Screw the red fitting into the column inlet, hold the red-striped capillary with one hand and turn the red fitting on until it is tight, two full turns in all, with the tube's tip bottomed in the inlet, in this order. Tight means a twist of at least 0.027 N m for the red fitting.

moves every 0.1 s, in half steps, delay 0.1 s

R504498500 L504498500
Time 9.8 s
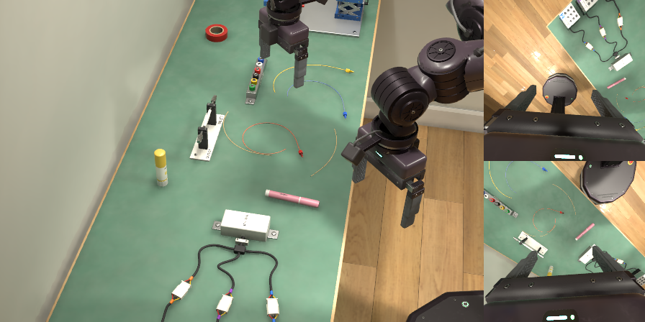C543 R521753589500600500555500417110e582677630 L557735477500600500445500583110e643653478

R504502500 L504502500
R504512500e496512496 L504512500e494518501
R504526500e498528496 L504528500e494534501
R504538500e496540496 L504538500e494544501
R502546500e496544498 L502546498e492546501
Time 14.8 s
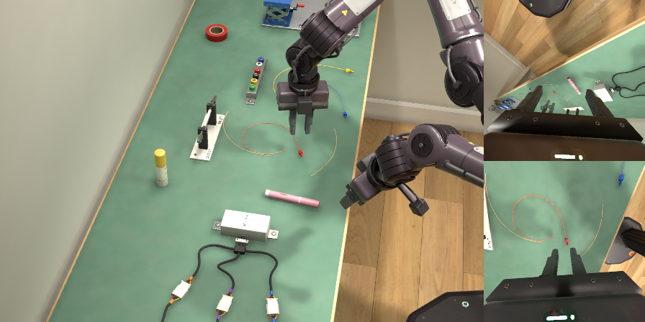C543 R534806602500600500600500510023e597703631 L560781530487584552422523442086e632714446

R509522505500486500500 L509496535517470484496
R506522503500492500500 L509496535517472486500
R504518502 L509496531517474486500
R504510500 L508498517511482491500
hold
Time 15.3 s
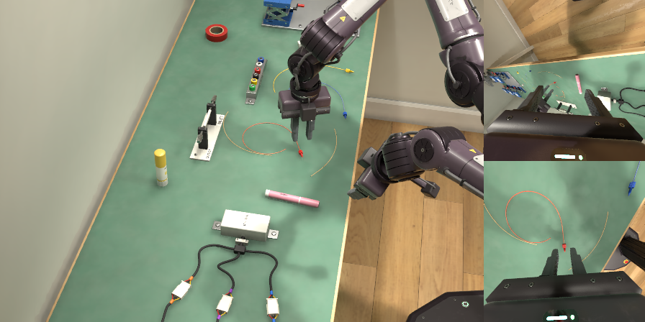C543 R536812603500600499598500519023e595704632 L562780539483578560444543429082e629722443

hold
L502498500
hold
hold
R502496500 L504498500
R504496500 L506498499
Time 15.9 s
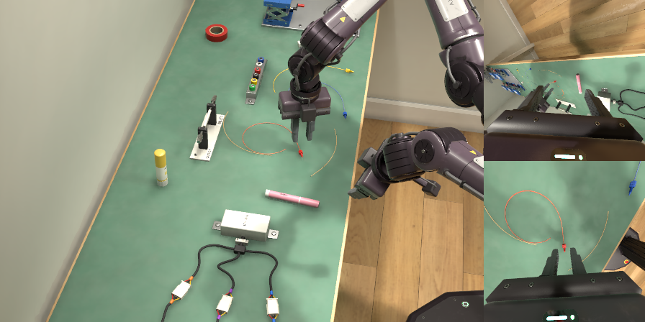C543 R536812603500600499598500519023e595704632 L562780539483578561445543429082e629723443

hold
hold
hold
R502522500
R504542500
R504544500500498500500
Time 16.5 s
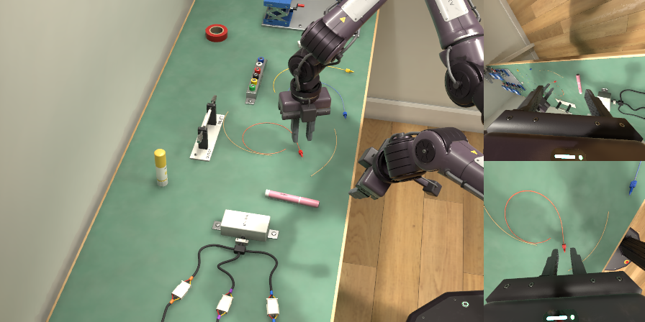C543 R536814603500600500598500519023e594705632 L562780539483578561445543429082e629723443

R502532500
R504522500
R504516500
hold
hold
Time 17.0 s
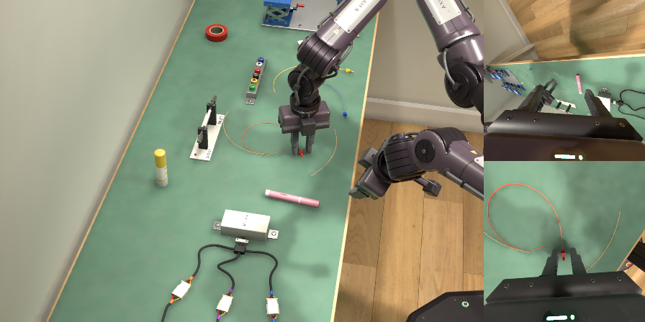C543 R536823603500600500598500520023e590709634 L562780539483578561445543429082e629723442

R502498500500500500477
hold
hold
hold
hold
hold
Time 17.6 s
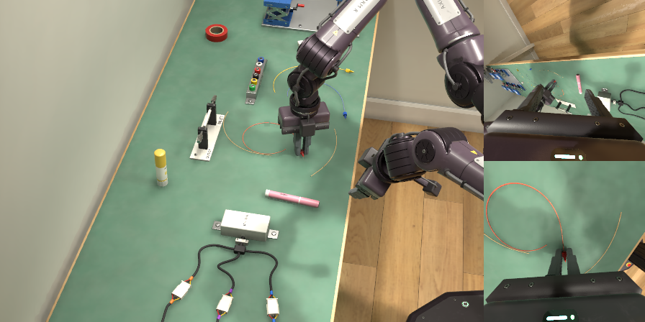C543 R536823603500600500598500520008e590709634 L562780539483578561445543429082e629723442

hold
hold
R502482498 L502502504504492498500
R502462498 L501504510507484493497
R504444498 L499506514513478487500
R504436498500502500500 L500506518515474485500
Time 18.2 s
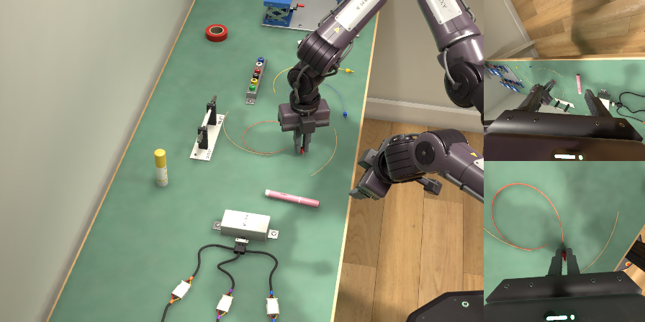C543 R536820602500600499598500520008e592708633 L562781540481577562450546427082e629725442

R505432491500506500500 L500502518517472484500
R509430483500510500500 L500496518517472484497
R513426469500516500500e518490496 L500492518519472484500
R516424456500522500500e509506509 L502492520519472484500
R518424450500524500500e500506504 L502492518518474482500
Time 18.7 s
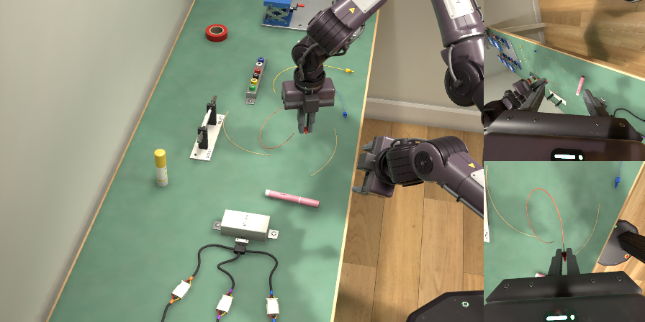C543 R537801598499600500599501512008e600702632 L561781545476570568478564426076e627733440

R519426448500526498500 L502492518518474482497
R519426446500526498500 L501492516518474482500
R517430448500526500500 L501492516520476482500
R514442459500522500500 L503494516520476482500
R513458471500516498500 L503494516520476480497
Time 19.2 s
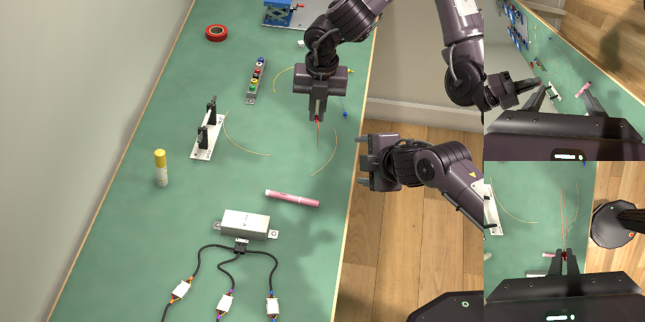C543 R541781584499600500599501487008e602700631 L560779550470562573508578437073e626741439

R509478485 L501494516520476480500
R504494496 L503496514520478480500e500524498
L503496514520478480500
L503496514520478480500
L505496512520478480500
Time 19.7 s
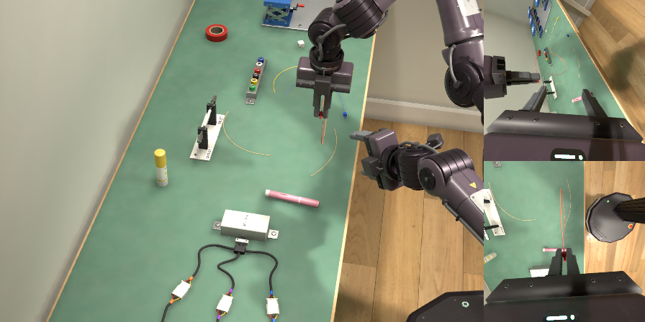C543 R543775581500600500598500480008e602698628 L561778554464554577536584458070e626749438

L505496510522478480496
L503496510522480480500
L503496510522480480495
L505498510522480480500
L505498510522480480500
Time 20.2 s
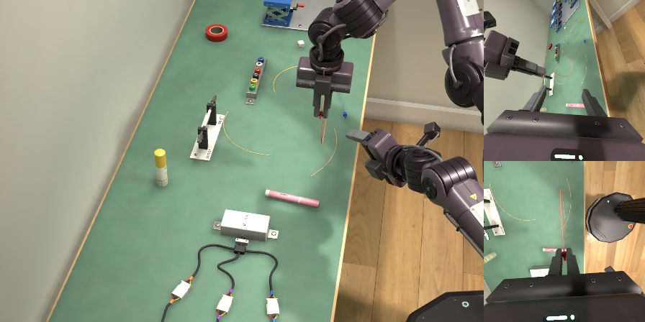C543 R543775580500600500598500480008e602698628 L561778557458545579558580485070e626758438

L505498508522482480500
L505498508522482478497
L505500506522482478500
L505500506524482480500
L505498506524482478500
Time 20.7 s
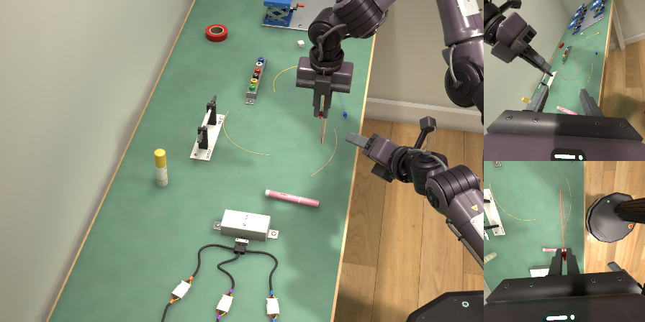C543 R543775581500600500598500480008e602698628 L561778560452538580574566513062e627768439

L505498506524484478497
L504500504524484480500e510530503
L504502502524484478500
L506502501524484478500
L506500503524484478500
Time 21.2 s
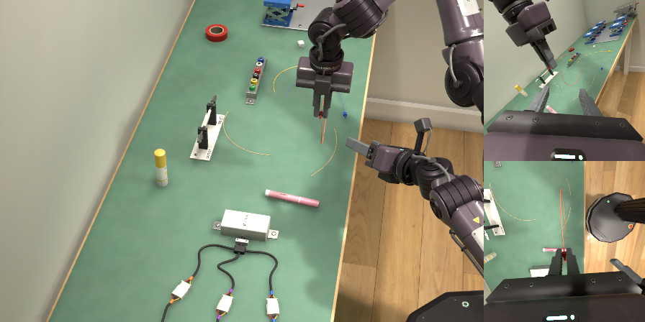C543 R543775581500600500598500480008e602698628 L562778561447530579581544539059e630777440

L504502502524484478500
L504502502524486480497
L506502499526486480500
L506502497524486480496
L504502498518488482500
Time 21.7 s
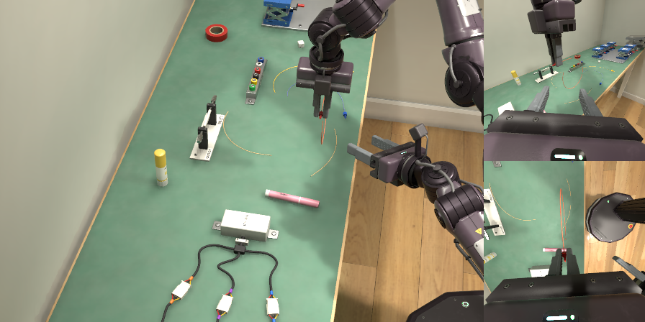C543 R543775581500600500598500480008e602698628 L562779561441523577580515558057e634787442

L504500500515492487500
hold
hold
hold
L489502517498500498494
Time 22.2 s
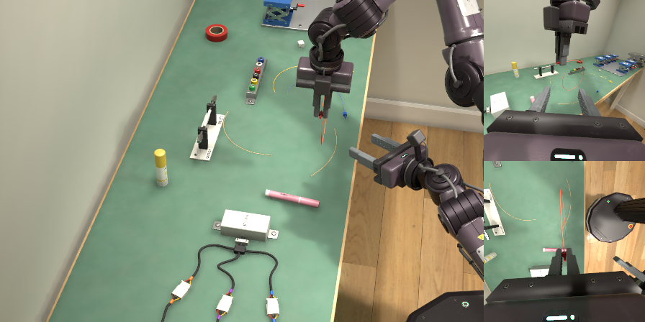C543 R543775581500600500598500480008e602698628 L563779561438521576577500563055e636792444

L473504539493500495500e455480536
L461506556489500491500e441470554
L456508564487500491500e438468566
L455508562489498493494e446470569
L461510554491498495494e459476562
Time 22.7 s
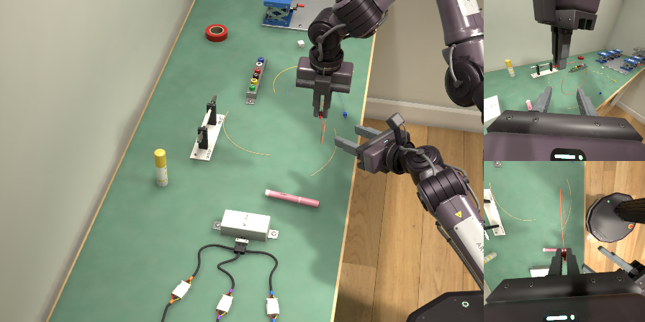C543 R543776581500600500598500480008e602698628 L554781573440529574578500563049e625787455

L468512545496500496494e472484551
L473512537498500498494
L480510526500500500494
L488508517500500500494
L495504509500500500494
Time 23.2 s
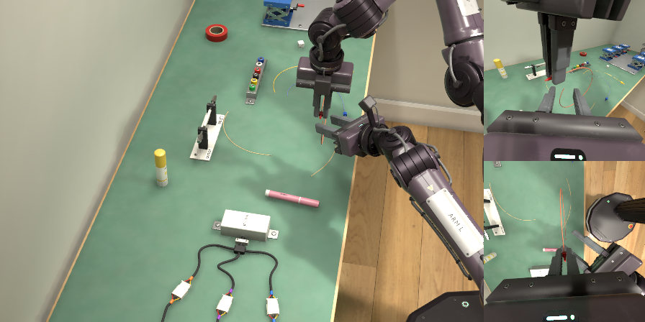C543 R543775581500600500598500481008e602698628 L545785585440534573577500563035e618783468

L500498502500500502493
hold
L504498498500500500494
hold
L502498500500500500494
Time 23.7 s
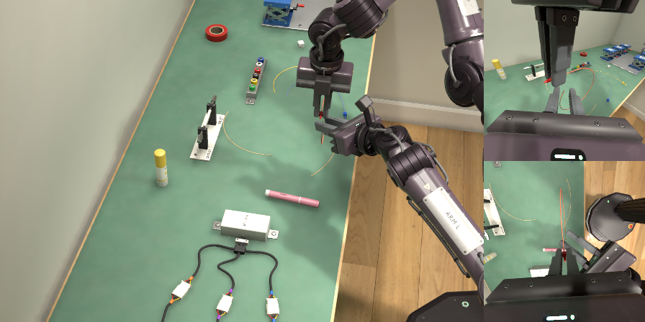C543 R543775581500600500598500480008e602698628 L544785586440534573577500563018e617783469

hold
L502498500500500500496
hold
L504498500502500500497
hold
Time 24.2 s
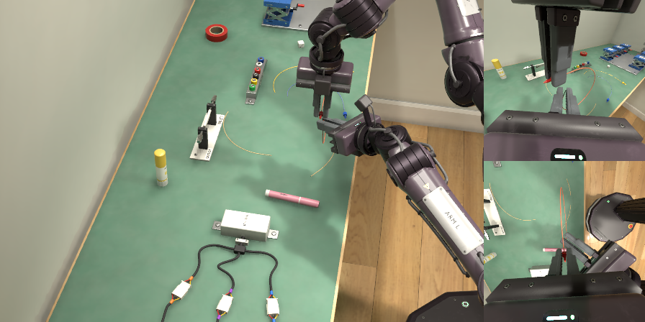C543 R543775581500600500598500480008e602698628 L544785586440535573577500563006e617782469

hold
hold
hold
hold
Le493482495
Le485454485
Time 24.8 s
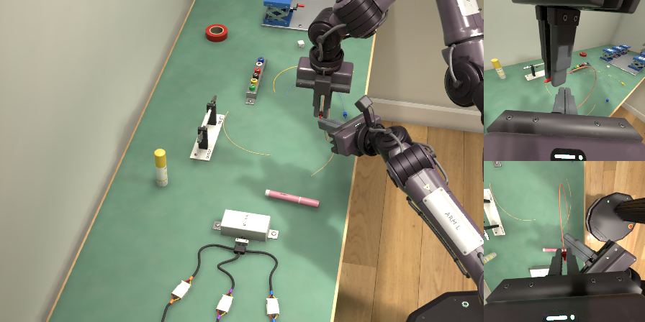C543 R543775581500600500598500481008e602698628 L544785586441534573577499563000e617783469

Le480438484
Le482432484
Le485430487
Le487430491
Le490432497
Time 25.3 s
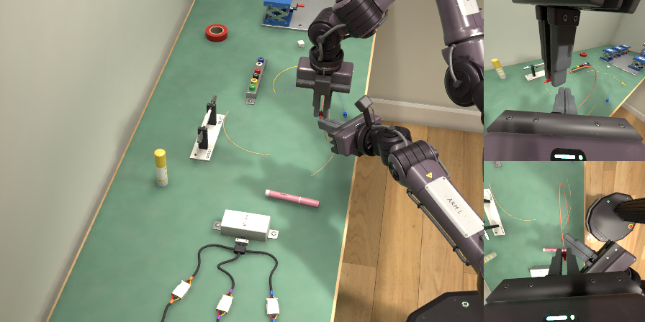C543 R543775581500600500598500481008e602697628 L544785586440534573577499563000e613767464

Le492432501
Le493426509
R495500509501500506500 L500500500502498498500e497444510
R478502528501500514500 L496502500507496491500e497488508
R460508550504500522500 L494504501515494485500
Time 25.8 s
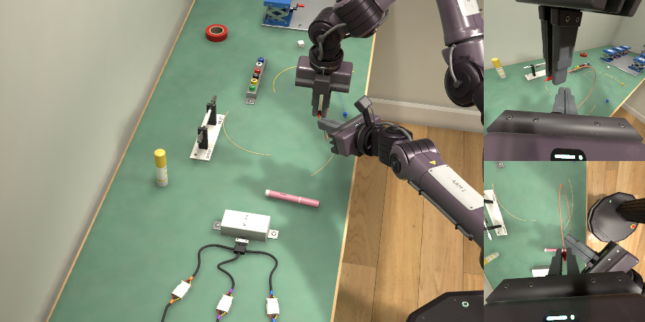C543 R541776582497600500598503480008e602698629 L543785586440534573577497564000e612749465

R444512569507502530500 L490506503520490478500
R437512580507500535500e530522525 L486508503524488476500
R433510582507500537500 L488508503524488476500e499534510
R433508584507500537500e525536532 L488506503524488474500e501530508
R435508584509500537500e518548541 L488506501524488474500e501534510
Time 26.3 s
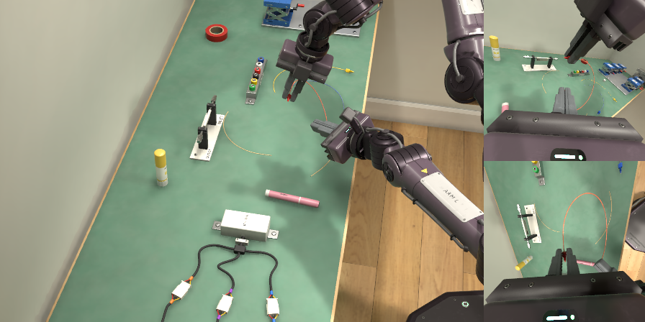C543 R524779602469595505593532481008e609703636 L540788587440532574566468568000e611757465

R435512582509502537500 L488508503524488474500e503538510
R433512582509502537500 L486506503524488476500e503536512
R437516578507500537500 L486510503524490476500e503536514
R440522574507500535500 L486514501526490476500e505540514
R446530565507500533500 L486520503526488476500e506540518
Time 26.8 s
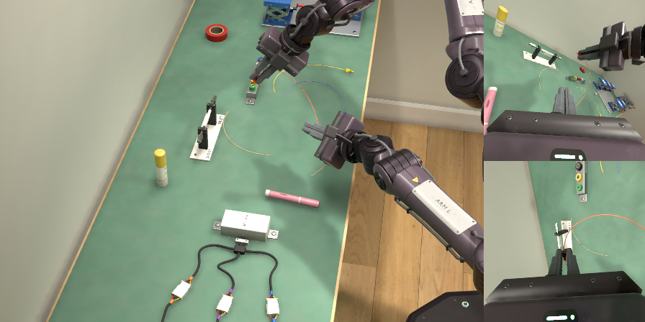C543 R506784624439579512577562484008e615713644 L535791588440530574547438563000e612766468

R453538556507500532500 L484528503524488476500
R458542550507500530500 L484536503524490476500
R462546546507500530500 L484542503524490476500
R464550543507500528500e468520505 L486540501520492480500
R466550543505500528500e458522504 L490532501517494484500e506518518
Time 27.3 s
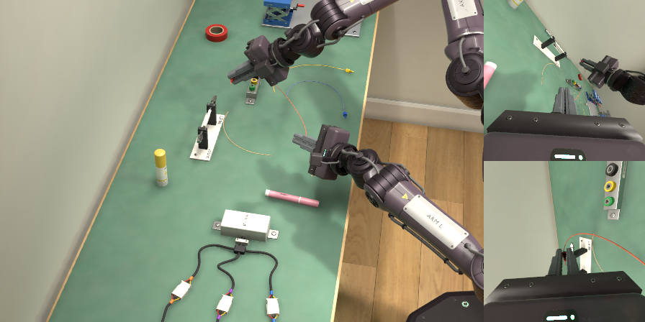C543 R493796639421559516557581488008e615720648 L530800589439527574524417550000e615778473

R469546539504500524500 L494520501511496491500e501504512
R476540526504500518500 L500508500
R485534513503500512500
R492522505
R498510500
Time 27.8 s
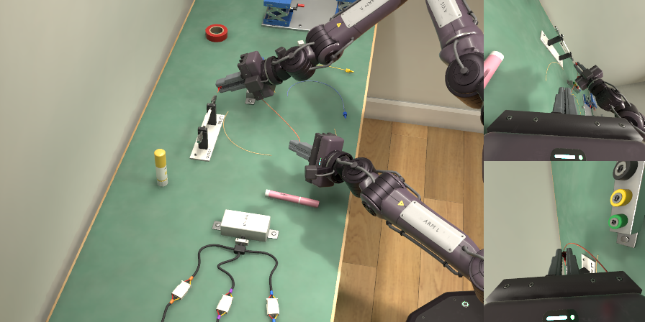C543 R486808646412545517544589491008e605726649 L529805589439525575518412545000e616781475

hold
hold
R502498500
hold
hold
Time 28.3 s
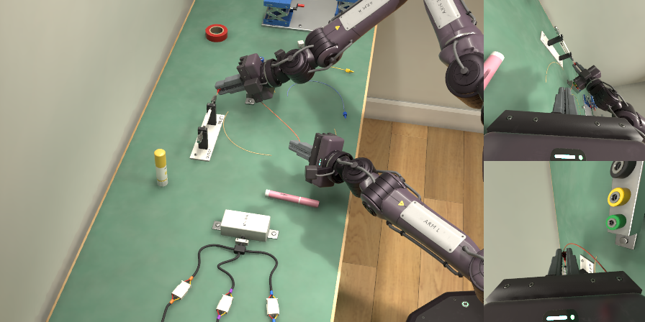C543 R485809646412545517543590491008e604727649 L529805589439525575518412545000e616781475

hold
L502496498
hold
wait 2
R500496496
R499496492
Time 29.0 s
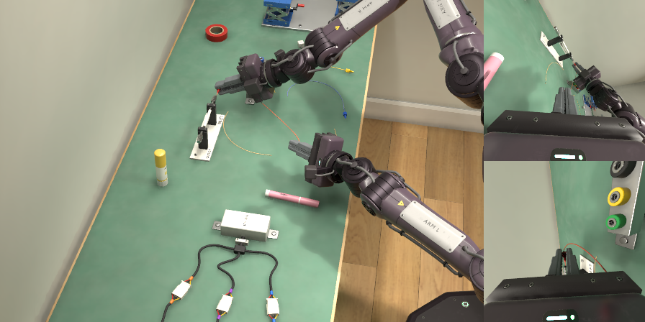C543 R485809646412545517544590491008e604727649 L529804589439525575518412545000e616781475

R499496492
R499498492
R501498492
R501496492
R501496492
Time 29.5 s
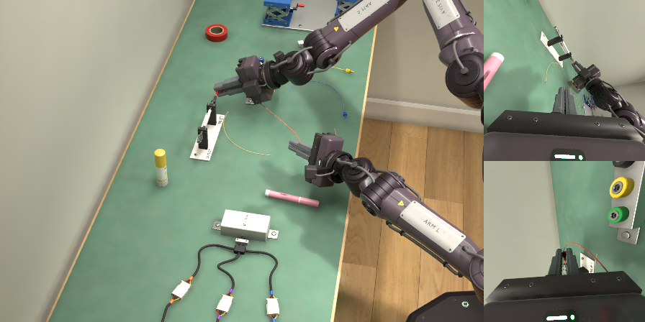C543 R485809644412545517543590491008e603728649 L529804589439525575518412545000e616781475

R501496492
R501498490
R501498490
R501498492
R501496490
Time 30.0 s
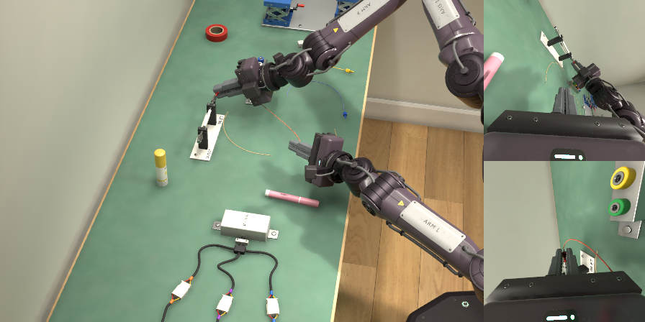C543 R484809642412544518543590491008e603728649 L529804589439525575518412545000e616781475

hold
hold
R504496496
R503496494
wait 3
Re485488491
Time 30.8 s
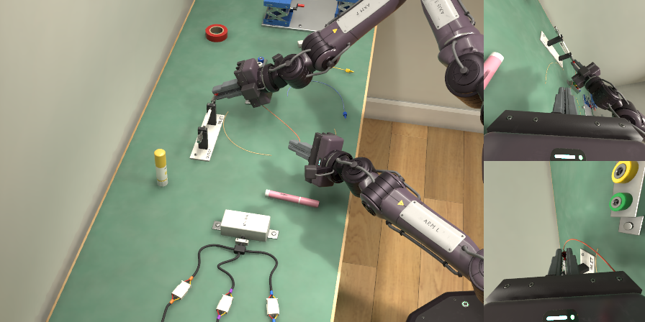C543 R484809641412545518544590491008e602729649 L529804589439525575518412545000e616781475

Re476478484 L504496500
Re476478484
Re476480484
Re474480482 L504498498
Re474480480
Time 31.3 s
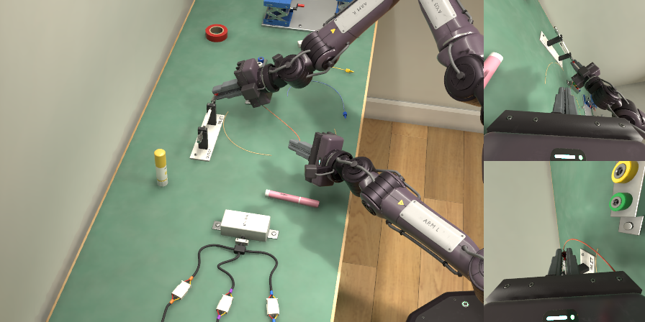C543 R484809641412544518543590491008e598723645 L529804589439525575518412545000e615781475

Re474480480
R503496494497498492500
R504498496494498476500e497484490
R504498496493498467500
R504498496493498465500
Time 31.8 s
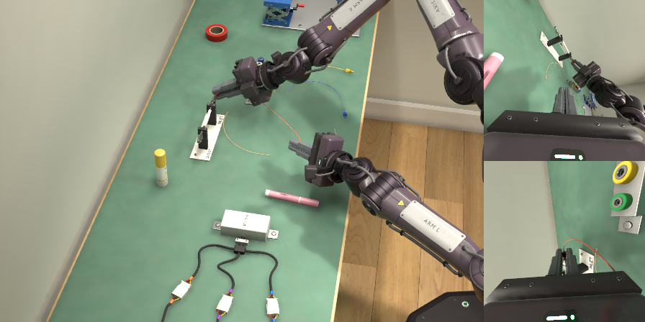C543 R484809641416552517551585489008e595717641 L529804589439525575518412545000e616781475

R502498496493500465500
R504496496491500463500
R504496496491500465500
R502496498493500465500
R502496498493500465500
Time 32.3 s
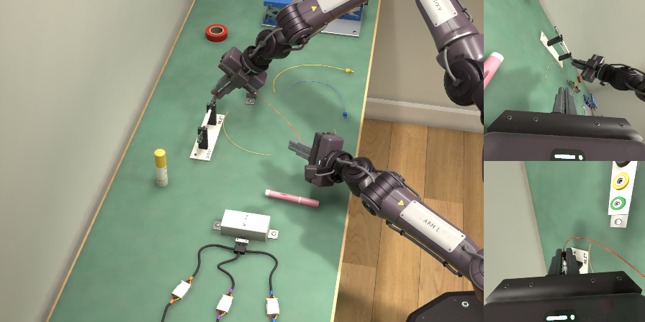C543 R484809641440579512577562484008e592716639 L529804589439525575518412545000e616781475

R502496498493500465500
R502496498493500467500e441514469
R502496500493500467500
R504496500493500467500
R504496500493500467500
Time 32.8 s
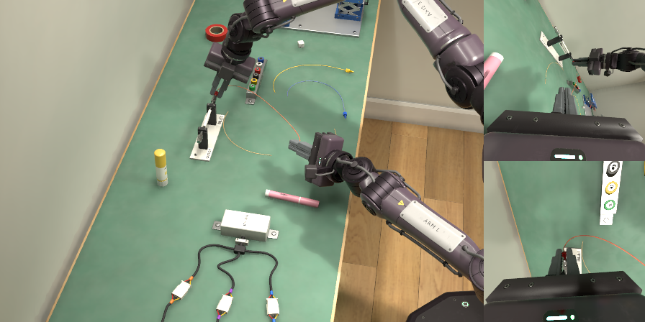C543 R484809641470595506593530481008e578718632 L529804589439525575518412545000e616781475

R502496498494500474500
R502496498
L504498500500500500500
hold
R502496500500500500500
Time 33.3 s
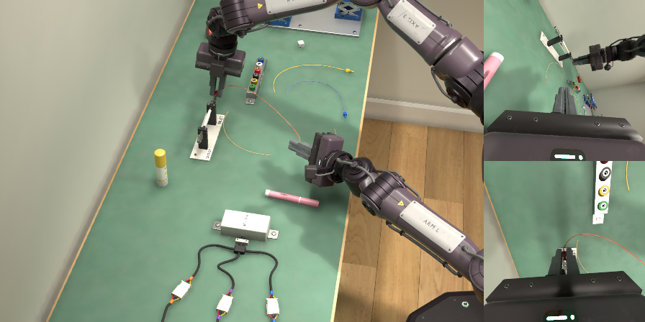C543 R485810641488599502597512480008e568720622 L529804589439525575518412545000e616781475

hold
hold
hold
R502496498500500502510
R502496498500500502509
hold
